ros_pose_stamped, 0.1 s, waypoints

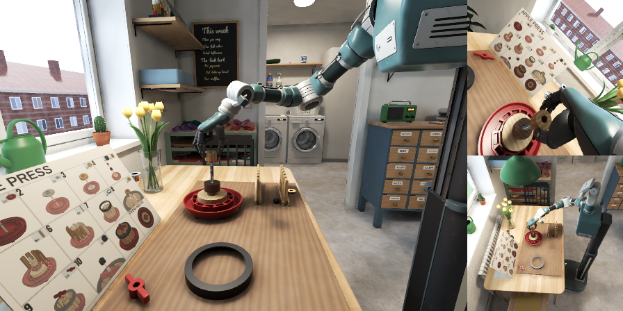R 556 -54 965, 1 1 -100, 85 52 2, 33, tips 16 21 125, 24 70 126, 6 70 125, -10 43 56, -22 42 51. Base. Camera 254 612 1136, 31 -92 -24, -95 -31 -1
pose: {position: {x: 0.5557, y: -0.0544, z: 0.9654}, orientation: {x: 0.490, y: 0.871, z: 0.008, w: 0.003}}
gripper: {position: 0.0333}
thumb: {thumb_x: 0.0155, thumb_y: 0.0214, thumb_z: 0.1246}
index: {index_x: 0.0239, index_y: 0.0695, index_z: 0.1258}
middle: {middle_x: 0.0062, middle_y: 0.0700, middle_z: 0.1251}
ring: {ring_x: -0.0101, ring_y: 0.0429, ring_z: 0.0562}
little: {little_x: -0.0222, little_y: 0.0419, little_z: 0.0513}
base: {forward: 0.0000, left: 0.0000, turn_left: 0.000}

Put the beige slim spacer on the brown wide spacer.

pose: {position: {x: 0.5557, y: -0.0579, z: 0.9553}, orientation: {x: 0.491, y: 0.871, z: 0.004, w: -0.002}}
gripper: {position: 0.0179}
thumb: {thumb_x: 0.0165, thumb_y: 0.0310, thumb_z: 0.1232}
index: {index_x: 0.0231, index_y: 0.0636, index_z: 0.1246}
middle: {middle_x: 0.0062, middle_y: 0.0660, middle_z: 0.1240}
ring: {ring_x: -0.0106, ring_y: 0.0424, ring_z: 0.0557}
little: {little_x: -0.0212, little_y: 0.0410, little_z: 0.0512}
base: {forward: 0.0000, left: -0.0001, turn_left: 0.000}
